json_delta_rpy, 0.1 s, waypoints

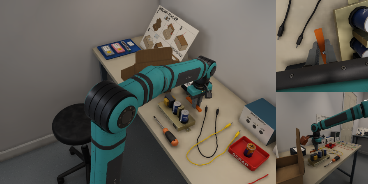R 515 422 862, 0 0 -100, -93 -36 0, 15. Base. Camera 160 -434 1703, 6 76 -65, 100 -8 0

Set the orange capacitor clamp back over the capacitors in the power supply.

{"arm": {"position": {"x": -27.6, "y": -23.1, "z": 49.5}, "rotation": {"roll": 0.2, "pitch": 0.0, "yaw": -0.4}, "grip": 0.00}}
